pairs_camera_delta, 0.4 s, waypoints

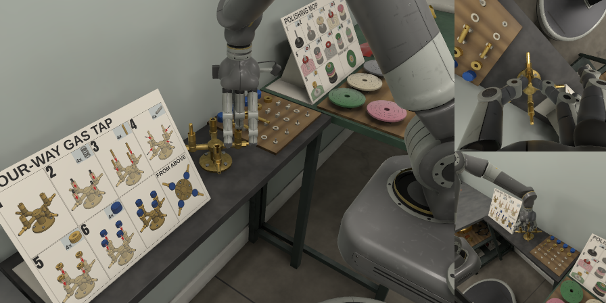R 30 -82 1077, 1 83 56, 2 56 -83, 4, tips 0 -16 175, 30 100 174, 0 12 177, -30 104 173. Base. Camera 727, 0 -79 -61

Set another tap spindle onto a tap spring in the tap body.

position x=+0 y=-3 z=-2 grip=-4 thumb thumb_x=+0 thumb_y=+11 thumb_z=-5 index index_x=+0 index_y=-5 index_z=+2 middle middle_x=+0 middle_y=-18 middle_z=-8 ring ring_x=+0 ring_y=+5 ring_z=-3 | base forward=+0 left=+0 turn_left=+0.0
